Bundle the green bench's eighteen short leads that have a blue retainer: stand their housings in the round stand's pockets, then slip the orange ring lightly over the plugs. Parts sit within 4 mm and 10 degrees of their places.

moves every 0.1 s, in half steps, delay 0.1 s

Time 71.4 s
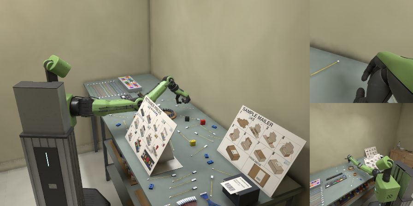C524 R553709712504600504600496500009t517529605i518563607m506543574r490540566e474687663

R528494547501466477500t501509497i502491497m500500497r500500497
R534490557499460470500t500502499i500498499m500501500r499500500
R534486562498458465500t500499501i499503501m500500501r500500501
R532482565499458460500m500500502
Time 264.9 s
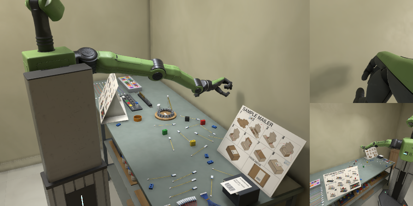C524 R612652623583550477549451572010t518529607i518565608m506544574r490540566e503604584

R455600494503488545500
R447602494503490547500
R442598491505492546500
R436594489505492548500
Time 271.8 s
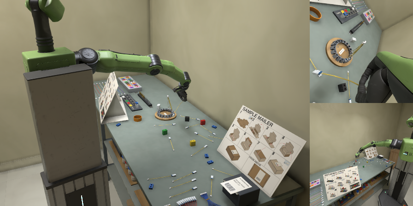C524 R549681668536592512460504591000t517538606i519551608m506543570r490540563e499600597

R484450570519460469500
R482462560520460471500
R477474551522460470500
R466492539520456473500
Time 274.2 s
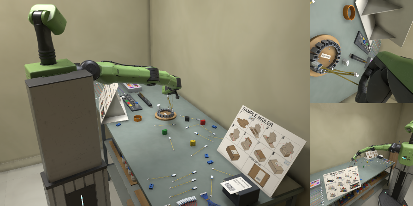C524 R531681696542552574409522536000t517538606i519551608m506543570r490540563e496617600

hold
hold
R497504505501502498500
R496508509504504491500
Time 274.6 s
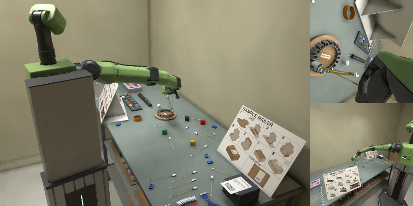C524 R531681696542552574409522536000t517538606i519551608m506543570r490540563e496617600

R494514516506506484500
R489520521509508477500
R485524522508508475500
R482522519509508477500
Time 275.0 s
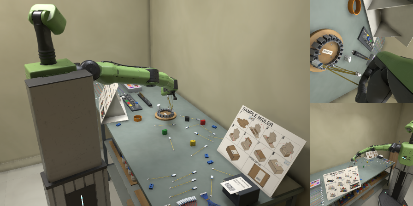C524 R530684699550544574414529541000t517538606i519551608m506543570r490540563e496619599

R480520513508504482500
R480518511507502486500
R481514507504500491500
R484510504503498495500
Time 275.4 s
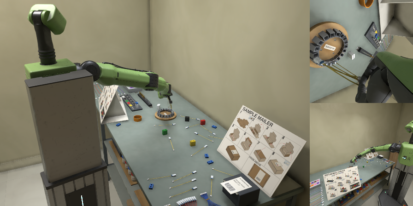C524 R526688703559532574420539546000t517538606i519551608m506543570r490540563e495625598

R492506502
R496504501502500500500
hold
hold
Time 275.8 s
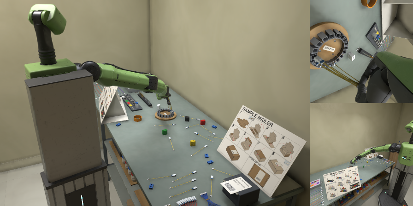C524 R524690704559530575421540546000t517538606i519551608m506543570r490540563e494627598

hold
R502500500500504502500
R504500501501508504500
R505500503503508503500
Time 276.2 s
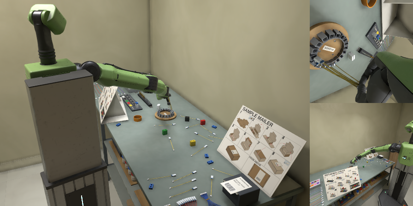C524 R524690704559530575421539547000t517538606i519551608m506543570r490540563e494627598

R504500501502506501500
R504504499500504502500
R501506498
R501508498502500501500
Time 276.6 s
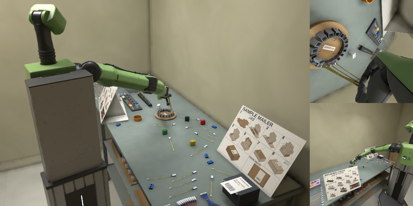C524 R525690704562530572423537551000t517538606i519551608m506543570r490540563e493629598

R501508498
R495510497500500500500
R491510496
R491510496498500499500
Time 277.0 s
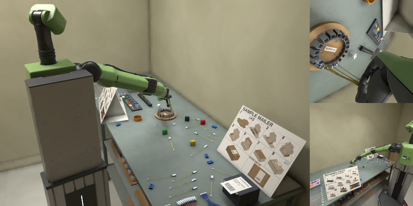C524 R526692703562530572422536552000t517538606i519551608m506543570r490540563e493631598

R493510496
R496506493498500499500
R500502492496498499500
R500500490495498497500
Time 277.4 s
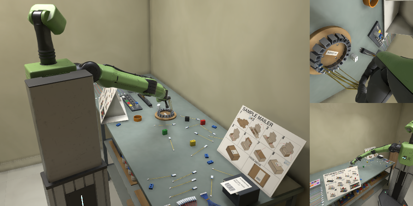C524 R524694702562531572423538551000t517538606i519551608m506543570r490540563e493631597

R500500490495498497500
hold
hold
R498500499500500500500
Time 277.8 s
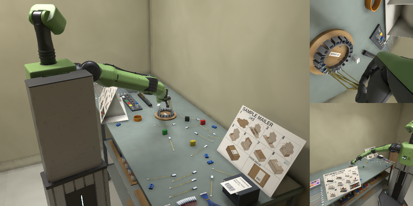C524 R524694701562532572423541549000t517538606i519551608m506543570r490540563e494629596

hold
Rt500501500i500499499
hold
R500498500t500499500i500501500
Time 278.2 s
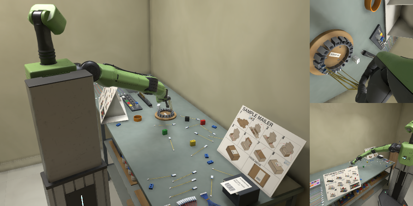C524 R524695700562532572423541549000t517538606i519551608m506543570r490540563e494629596

Rt500497500i500502500
Rt500496500i499504500
Rt500491500i498511500m500500501r500500501
Rt500491500i498513500m500500502r500500502
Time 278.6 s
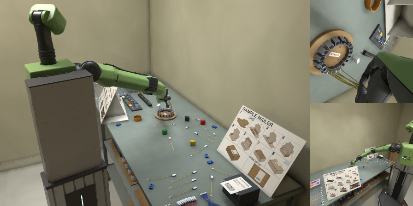C524 R524694701562532572423541549000t517536606i519552608m506543570r490540563e494629596

Rt500495500
Rm500500502r500500502
Rm500500502
hold
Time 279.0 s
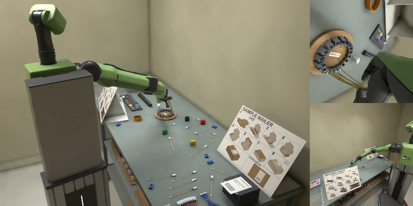C524 R524694701562532572423541549010t517529606i517565608m506543573r490540566e494629596

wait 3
R499500496498498500500
R493498489494492501500
R486498483488486503500
R480498478485482506500
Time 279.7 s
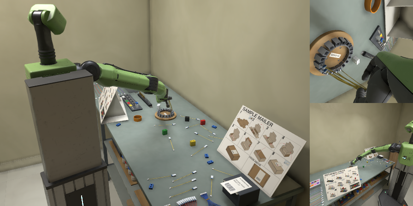C524 R524694700560534573421541546010t517529606i517566608m506543574r490540566e495627596

R480498476483478508500
R477496473485470514500
R476492469486466520500
R476480469489464523500
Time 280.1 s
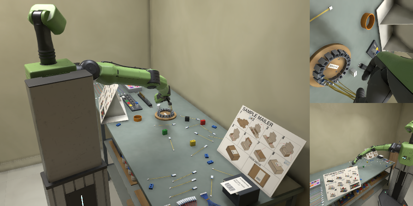C524 R519695696548543576414541531010t517529606i517566608m506543574r490540566e497620597

R478466470492466525500
R484458475495470522500
R488460482496478517500
R492474492498488509500
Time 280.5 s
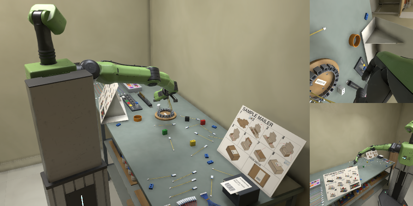C524 R513689689516556582403525502010t517529606i517566608m506543574r490540566e497617598

R495490497
hold
hold
B499500498
B499500490
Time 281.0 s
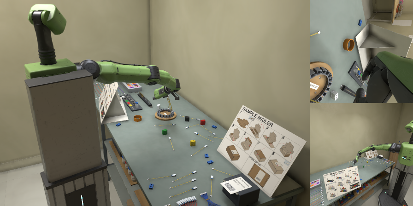C524 R512686688510557582402522496010t517529606i517566608m506543574r490540566e497616599

B498500479
R501500496 B498500467
R503500495 B497500456
B496500447
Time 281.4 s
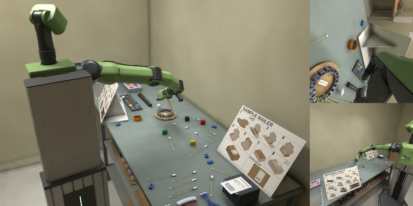C524 R521686681514557581402522502010t517529606i517566608m506543574r490540566e502616593

R501498497 B495500439
R501498497 B495500432
R501498497 B495500426
B495500423
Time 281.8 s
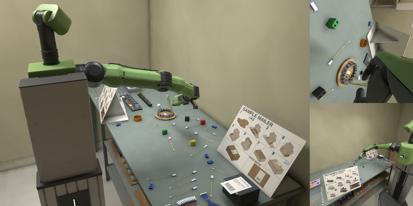C524 R549686655528557577404522519010t517529606i517566608m506543574r490540566e514616572

B494500421
B494500420
R499498498 B494500420
B494500422
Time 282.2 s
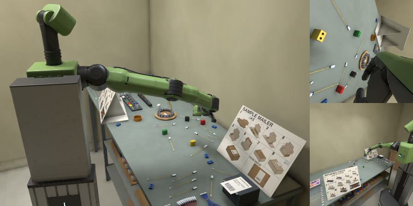C524 R577686614545557569411522541010t517529606i517566608m506543574r490540566e523616542

B494500427
B495500433
B496500440
R498500503500500500500 B496500449
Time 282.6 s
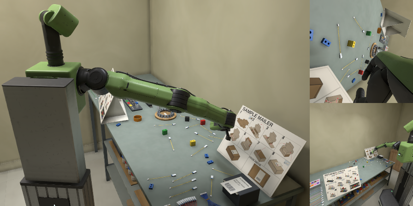C524 R594686571559557557422522559010t517529606i517566608m506543574r490540566e526616512

B497500459
R498500503 B498500470
B498500480
R500498504
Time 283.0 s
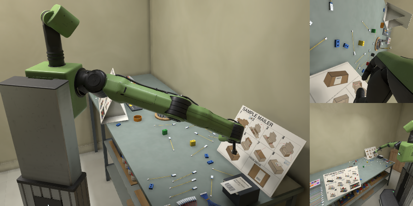C524 R600686544566557549430521568010t517529606i517566608m506543574r490540566e525616494

R499498506
hold
R499500502
hold
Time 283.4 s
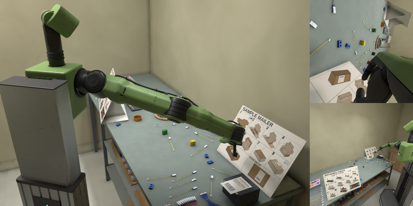C524 R600686541566557548431521569010t517529606i517566608m506543574r490540566e524616492

hold
R500502500
R499516502e500516500
R499532502e500534500
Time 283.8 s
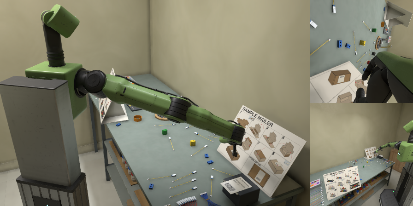C524 R600686542567557548431522569010t517529606i517566608m506543574r490540566e524616492

R500546500e500544500
R503552499e498548499
R500550500e498548499
R500540500e502544501
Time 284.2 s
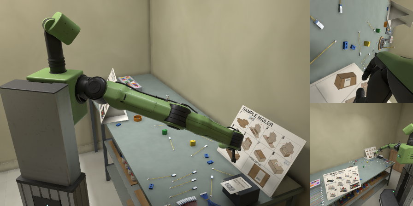C524 R600695542567557548432522570010t517529606i517566608m506543574r490540566e524624492

R502524501e501532503
hold
R499500502
hold
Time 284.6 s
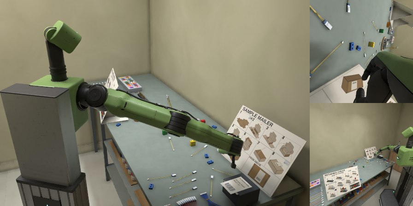C524 R600701542567557548431521569010t517529606i517566608m506543574r490540566e524631493

hold
hold
R509488525506506501500
R518472554513514501500
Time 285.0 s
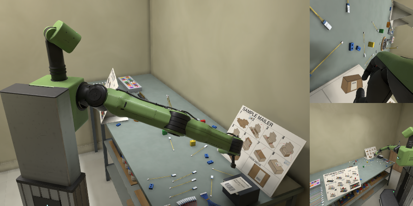C524 R600701542567557548431521569010t517529606i517566608m506543574r490540566e524631493

R530454578520522502500
R534442592524528502500
R538430597529532505500
R537422594533536507500
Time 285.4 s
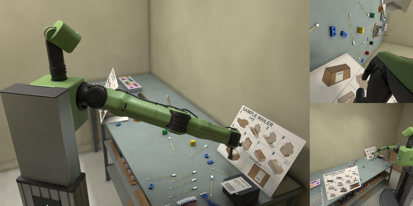C524 R605694554572553546440513579010t517529606i517566608m506543574r490540566e525630496

R536418587535538511500
R533416576536540513500
R531418563537540516500
R528422552537538516500
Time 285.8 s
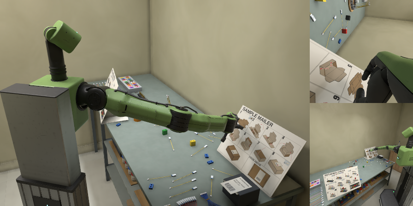C524 R613677573579548537463489592010t517529606i517566608m506543574r490540566e526630499

R526430540537538516500
R522438531538538519500
R521444521537538520500
R518450512537536520500
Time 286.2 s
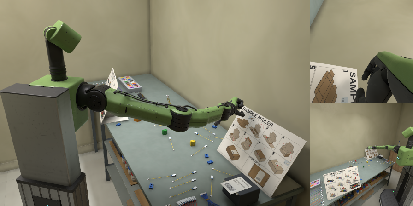C524 R619660583582551526498458591010t517529606i517566608m506543574r490540566e527631502

R518456505537536520500
R515464502537536520500
R514472496536536522500
R514476492536536522500
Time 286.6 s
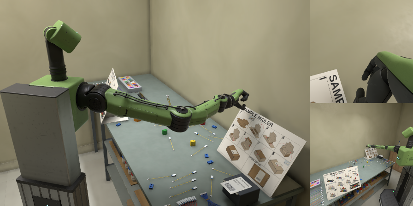C524 R623651585580557519525440576010t517529606i517566608m506543574r490540566e527633505

R512482486536536522500
R511490484536536522500
R509496480535536524500
R507500479535536524500
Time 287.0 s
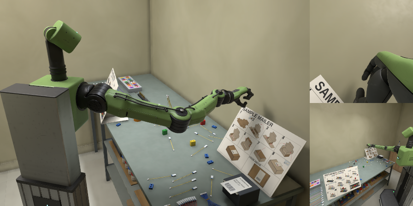C524 R625648582573567514556429543010t517529606i517566608m506543574r490540566e527636509

R505504475533536523500
R502512471533538523500
R499518469533538523500
R496524470531540522500
